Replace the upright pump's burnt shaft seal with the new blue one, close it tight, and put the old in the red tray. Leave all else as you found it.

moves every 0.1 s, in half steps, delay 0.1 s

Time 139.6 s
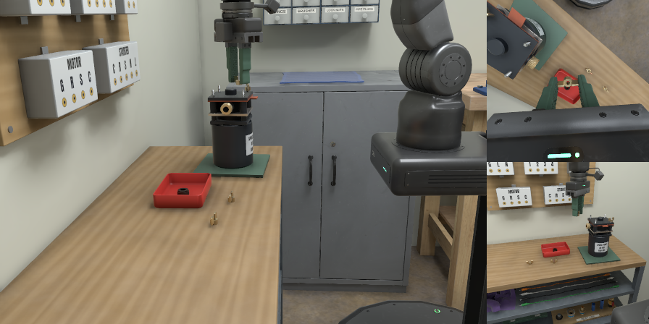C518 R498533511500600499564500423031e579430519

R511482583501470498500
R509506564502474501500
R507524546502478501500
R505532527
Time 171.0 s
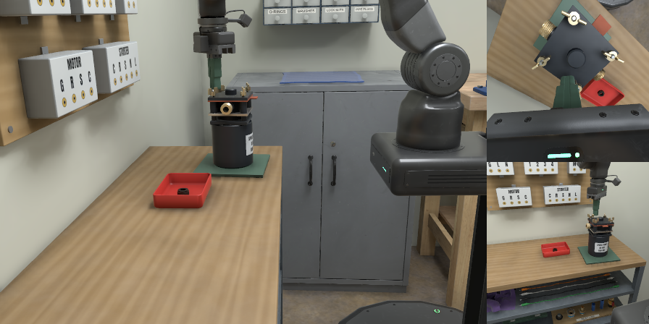C518 R486543533500600500559500419000e565435523

R454500444
R433500496
R446500547
R497500570
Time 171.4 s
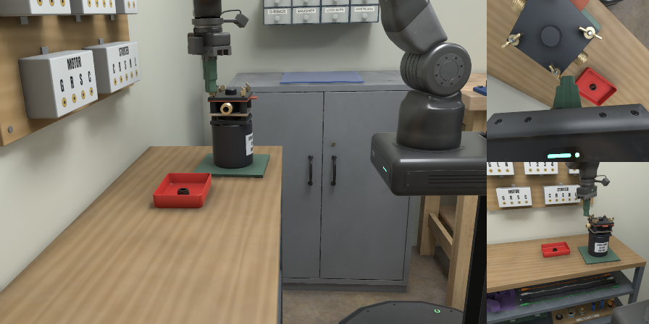C518 R478543526501600500559500419000e557439522

R548500557
R571498505
R558498455
R506498432
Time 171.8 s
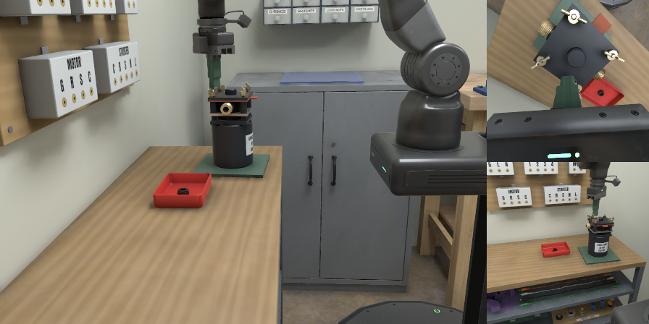C518 R486543533500600500559500419000e565435523

R454500444
R433502496
R446500547
R499498571
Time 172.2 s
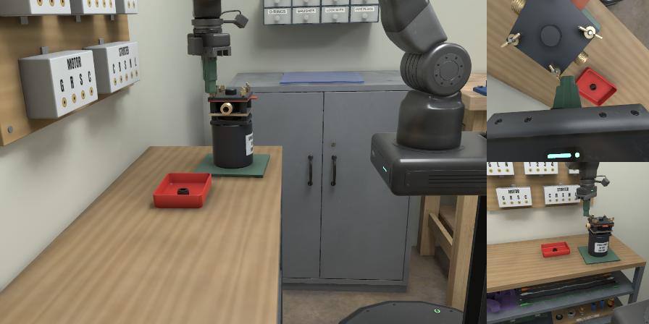C518 R478543526501600500559500419000e556439522

R550498558
R572498504
R559498453
R506500432
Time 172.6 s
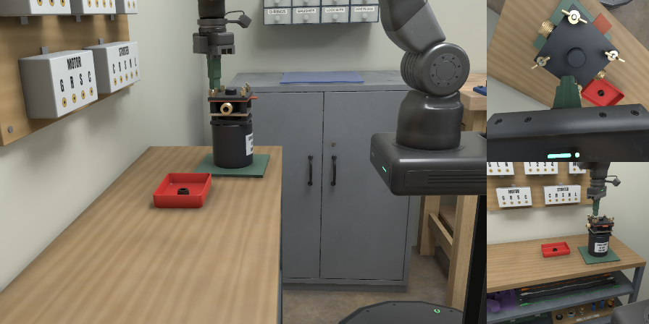C518 R486543533500600500559500419000e565435523

R453500446
R432502498
R446500547
R500500569
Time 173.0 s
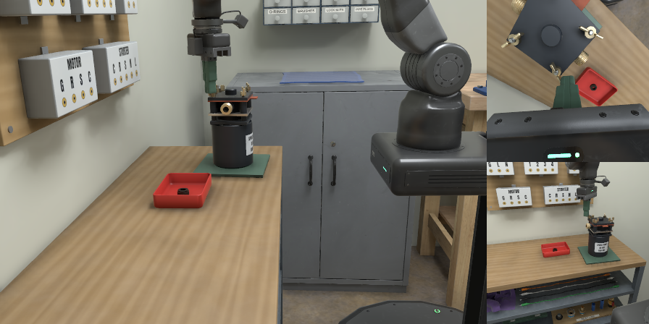C518 R478544527501600500559500419000e556439522

R551500556
R572496504
R558498455
R505500431
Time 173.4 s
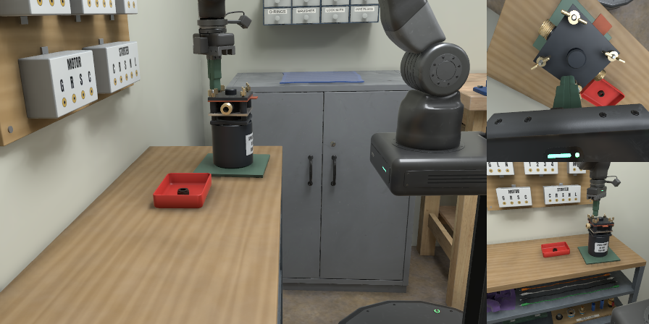C518 R486544533500600500559500419000e564435523

R456500441
R445500480
R462500519
R476498540
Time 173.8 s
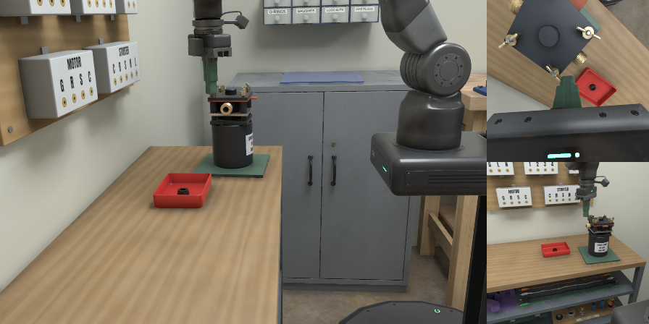C518 R479544524501600500559500419000e558438520

R481496540
R488486525
R497478510
R513478500
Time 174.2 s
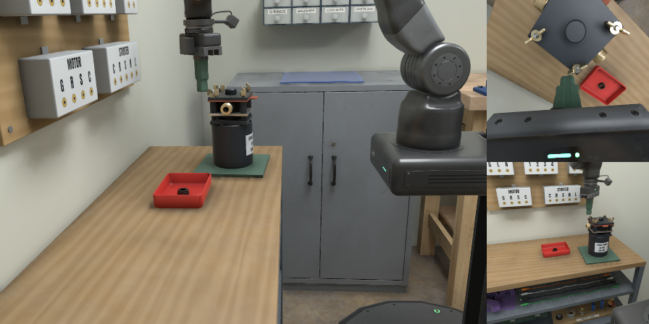C518 R475542531500600500559500419000e556439523

R531484495
R554492490
R570498489
R569500491
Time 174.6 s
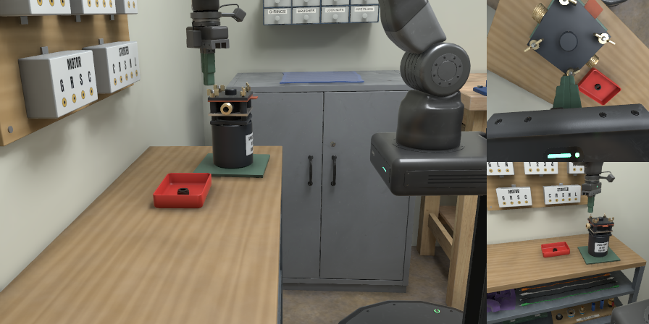C518 R485540529500600500559500419000e565434522

R555502491
R532512493
R514518498
R504514500
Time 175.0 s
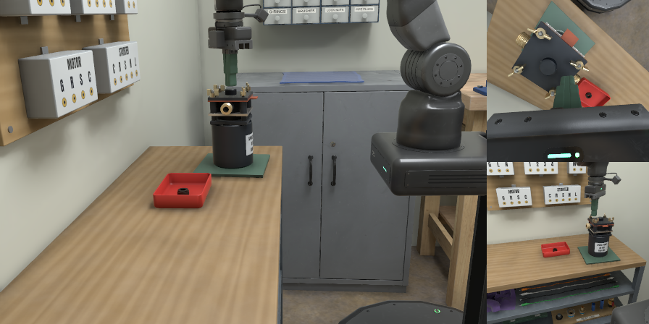C518 R493541528500600500559500419000e570432522

R502504501
R502500501
hold
R507500503
R531498524
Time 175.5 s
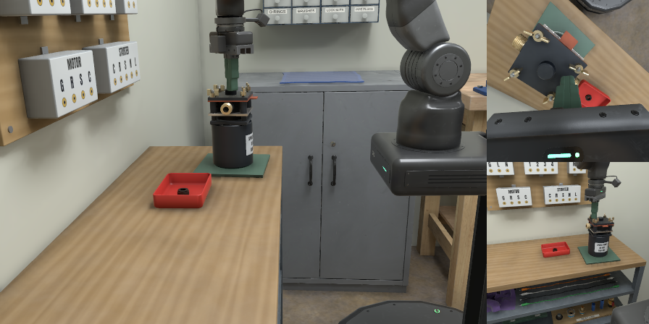C518 R493543528500600500559500419000e570432522

R556498536
R566498501
R554500453
R506500432
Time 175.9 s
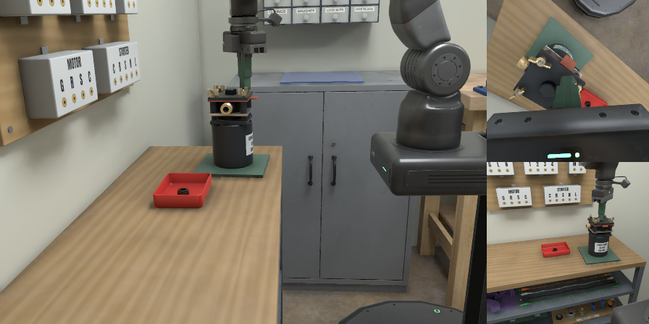C518 R503543530499600500558500419000e579429523

R454500444
R430500497
R443500548
R497500570
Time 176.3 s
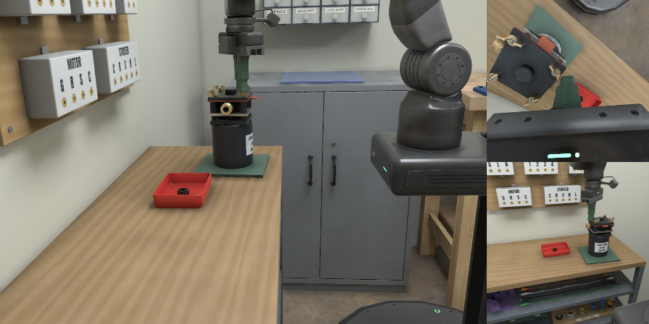C518 R494543526501600500559500419000e570432522

R551500556
R572498504
R559498453
R505500431
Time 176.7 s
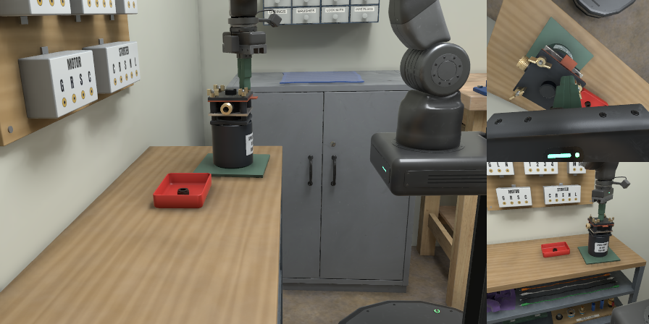C518 R505543528500600500559500419000e579429523

R453500446
R432500498
R446500547
R497500570
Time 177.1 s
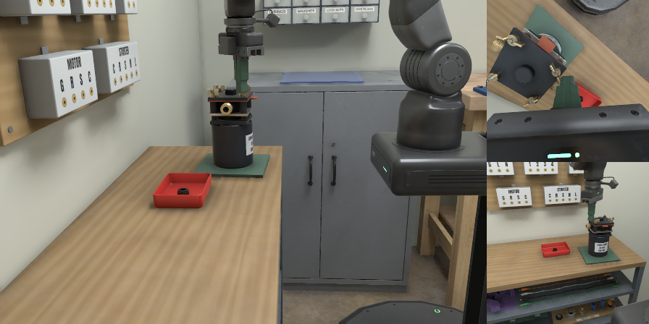C518 R495543524501600500559500419000e570432522

R548500557
R572498504
R559498453
R506500432
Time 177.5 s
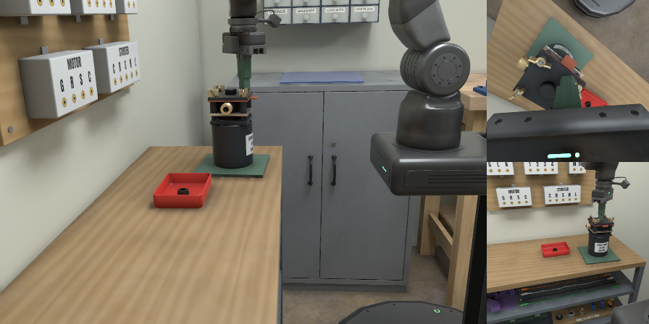C518 R503543530500600500558500419000e579429523

R454500444
R430500497
R445500549
R497500570
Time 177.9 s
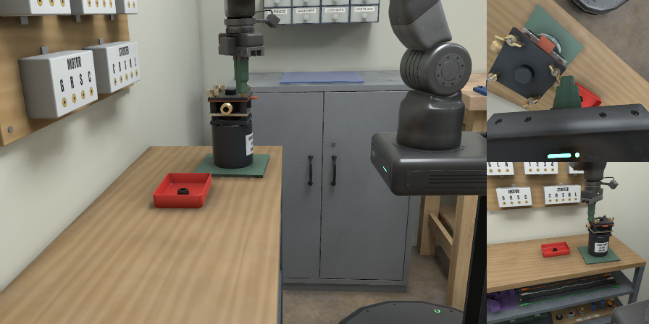C518 R494544526500600500559500419000e570432522

R551500556
R572498504
R557498452
R505500431
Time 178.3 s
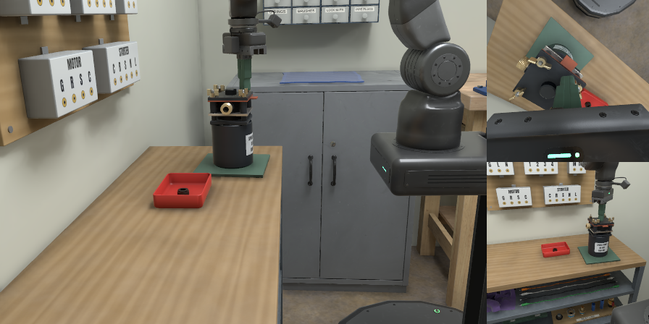C518 R503544530500600500558500419000e579429523

R455500442
R444500482
R463500517
R475500537
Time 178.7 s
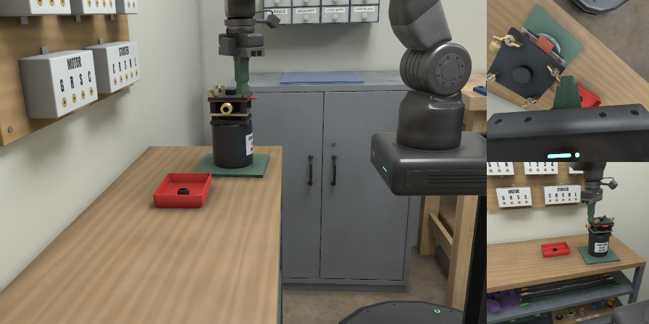C518 R497544522501600500559500419000e572432521

R482496538
R487486527
R493476514
R501478516
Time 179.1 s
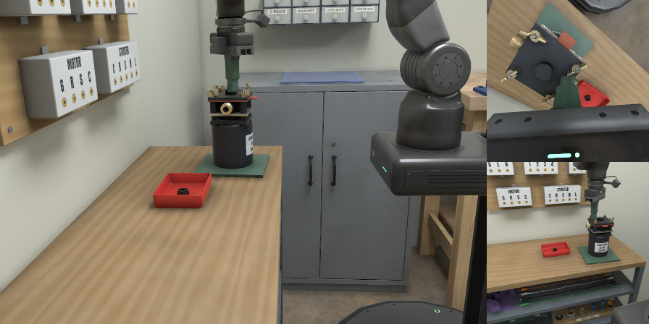C518 R493542528500600500559500419000e570432523

R507486528
R511494550
R514498567
R514500567
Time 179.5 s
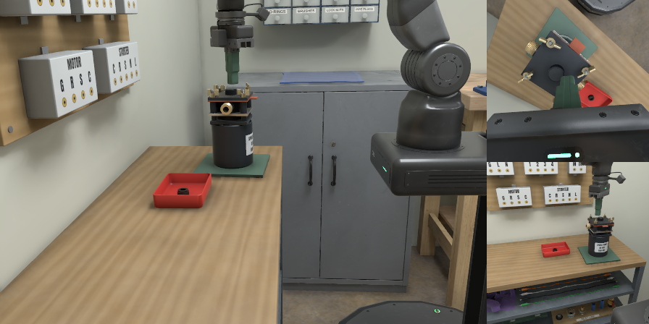C518 R494540536500600500559500419000e572432526

R510504552
R507512530
R505518512
R503514504
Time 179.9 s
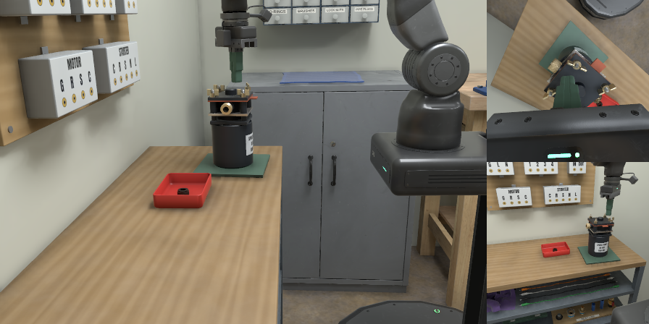C518 R496542546500600500559500419000e571432528

hold
hold
hold
R532498522
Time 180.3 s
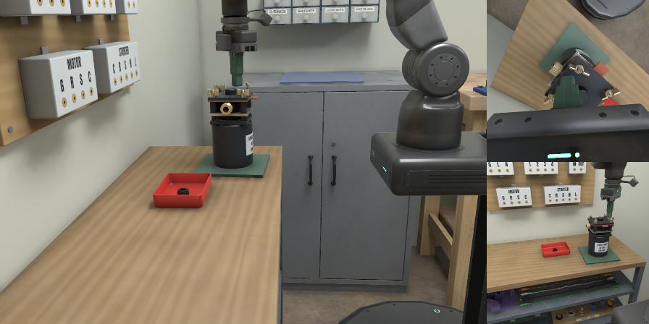C518 R496543546500600500559500419000e570432528

R559498538
R568498502
R555498451
R505500429
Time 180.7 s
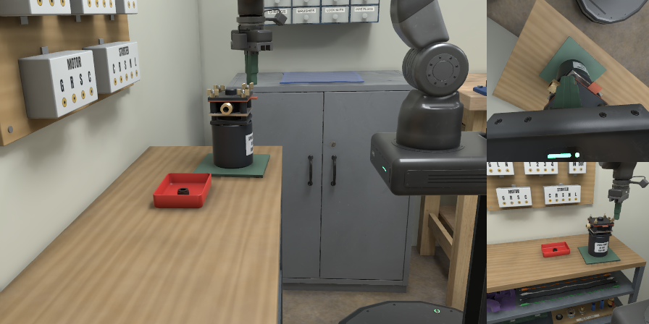C518 R508543544500600500559500419000e580429528

R454498444
R430502497
R444502546
R498500568
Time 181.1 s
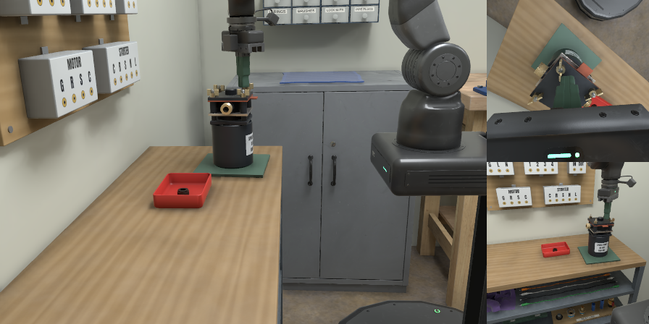C518 R497543544500600500559500419000e571432528

R551500556
R572498504
R557498452
R505498429
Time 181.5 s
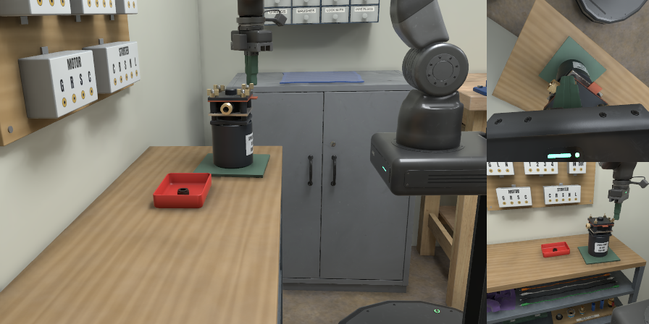C518 R507543546500600500559500419000e580429528

R454498444
R433502496
R446502547
R497500570
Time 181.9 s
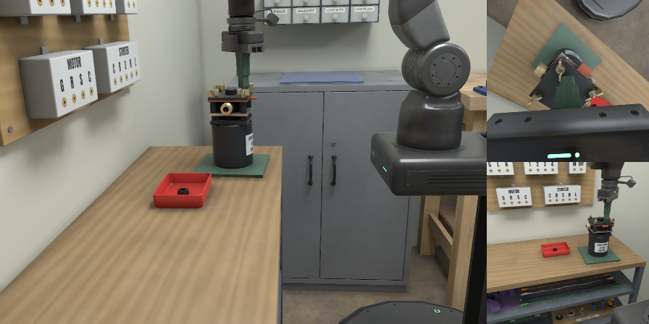C518 R496543545500600500559500419000e571432528

R551500556
R572498502
R559498453
R506500432
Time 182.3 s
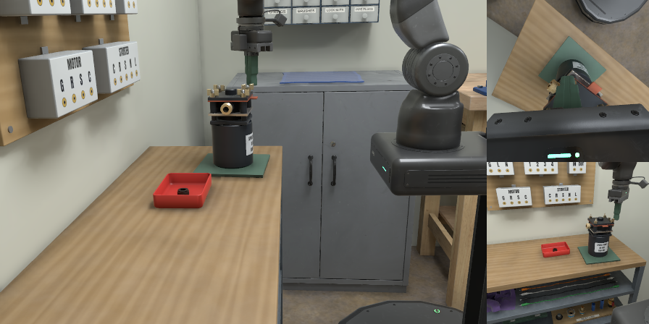C518 R507543546500600500559500419000e579429528

R454500444
R431502495
R444500546
R498500568
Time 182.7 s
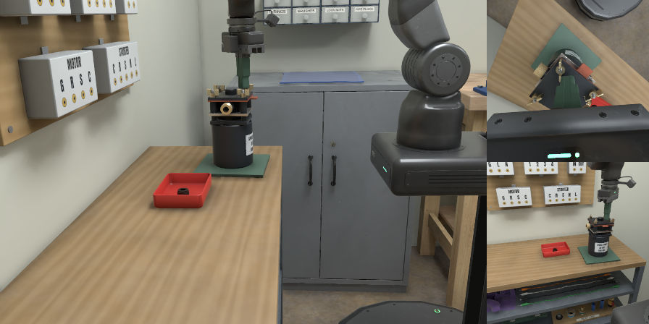C518 R496544546500600500559500419000e571432528

R551500556
R572498502
R557498452
R505500431
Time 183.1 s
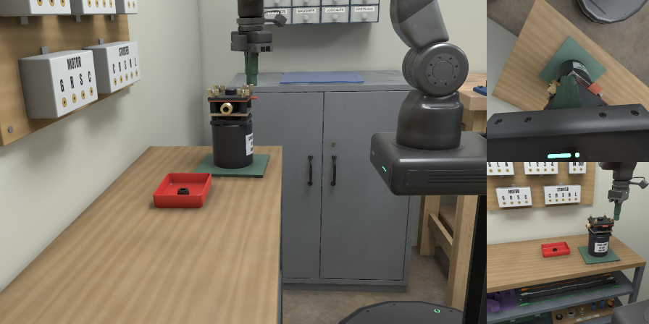C518 R507544546500600500559500419000e579429528

R455500442
R445500480
R461500517
R475500537
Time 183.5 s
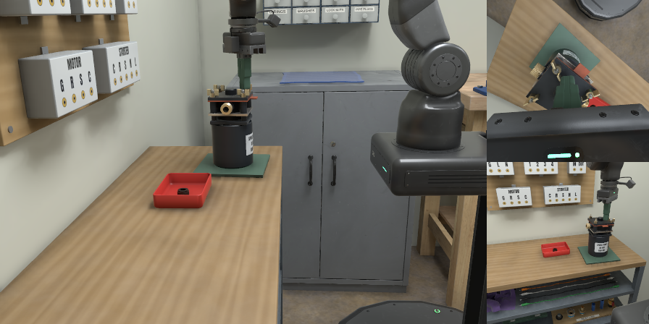C518 R498544541501600500559500419000e573431527

R482498538
R488492525
R494488508
R499486502
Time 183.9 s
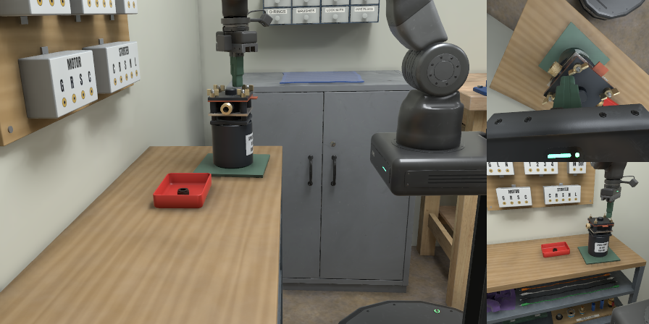C518 R496543546500600500559500419000e570432528

R500486500
R503490499
R503496499
hold
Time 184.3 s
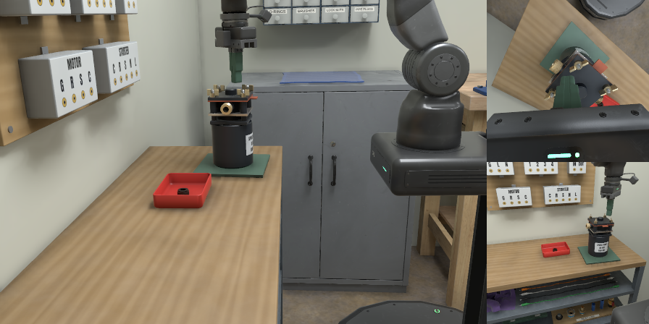C518 R495541546500600500559500419000e571432528

hold
R504498500500496500540
R507498499500490500540
R510498498500482500540
R512500497500476500540
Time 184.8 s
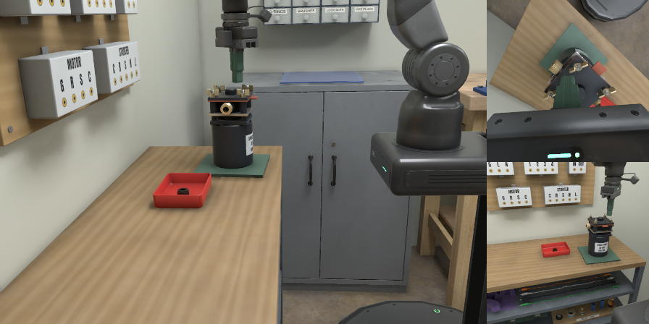C518 R496541546500600500564500424000e572432528

R514500498500470500540
R517498497500468500523
R517498497500466500500
R517500497500466500500
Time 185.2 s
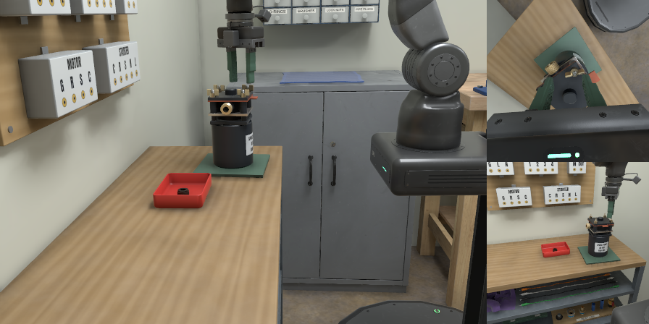C518 R500541545500600500582500443044e574431528

R514500498500470500500
R512500499500474500500
R510504498500482500500
R507512499500490500500
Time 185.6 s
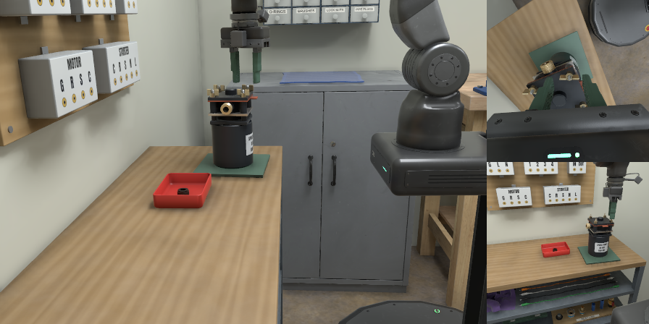C518 R502541545500600500590500457044e576430528

R504520500
R502524501500498500500
R502516501
hold
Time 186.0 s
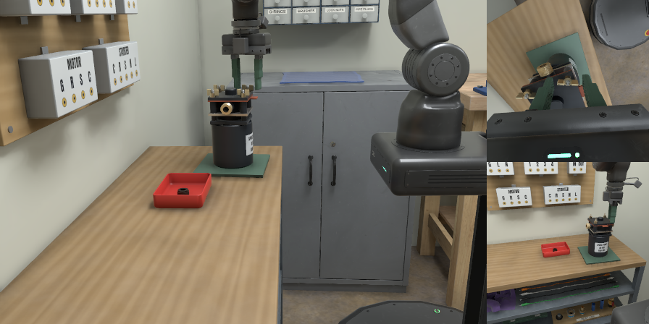C518 R502546545501600500591499459044e574431528

hold
R501498498499500502460
R501498498500500500460
R503500499500500500460
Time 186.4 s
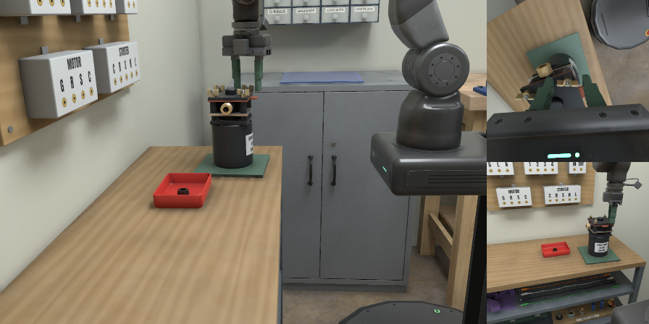C518 R502546545500600500591500459044e574431528

hold
R502498501
R503498499500500500468
hold
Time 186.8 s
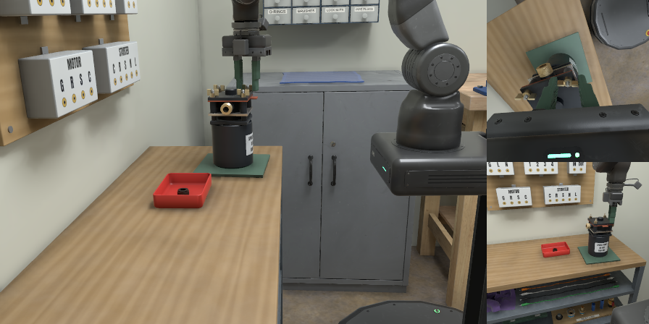C518 R502546545500600500591500459031e574431528

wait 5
R503498499500534500500
R503498499500568500500
R503498499500582500500
R503498499500580500500
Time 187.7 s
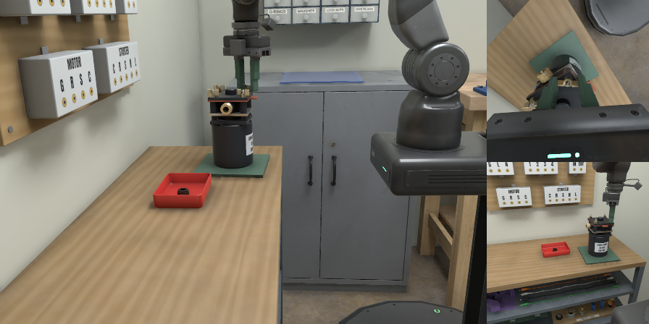C518 R502546545500600500569500427031e574431528

R503498499500568500500
R503498499500556500500
R503498499500550500500
R503498499500546500500
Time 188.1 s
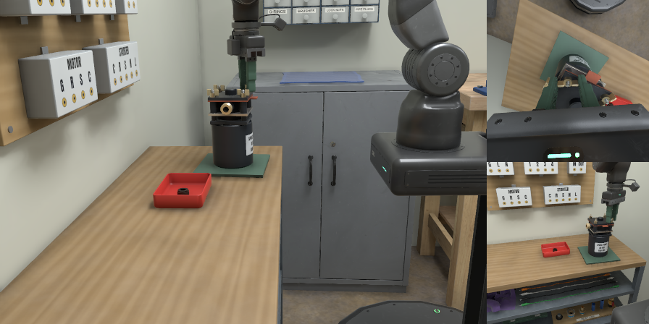C518 R502546545500600500531500405031e574431528

R503498499500530500500
hold
hold
R503498499500502500513
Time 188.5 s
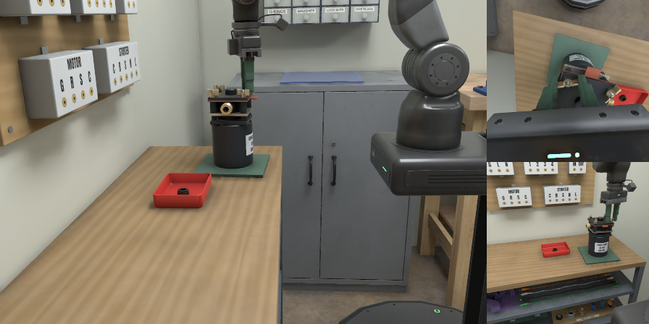C518 R502546545500600500519500402031e574431528

hold
hold
hold
R502496501
R502486501
